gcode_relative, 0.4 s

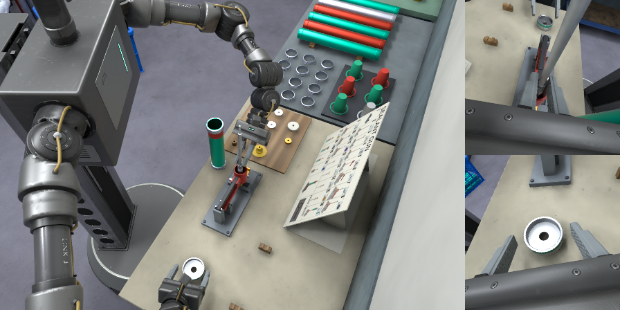R 312 -354 36, 14 81 -57, 98 -17 0, 85. L 450 -32 142, -35 -74 -58, -90 43 1, 16. Base. Camera 472 -694 1109, -4 58 -82, 100 4 -2

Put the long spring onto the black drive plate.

T1 G91 G1 X1.4 Y10.2 Z-19.8 A0.1 B0.1 C0.2 S84.7
T2 G91 G1 X-0.9 Y-0.3 Z-16.0 A0.0 B0.0 C0.0 S12.4
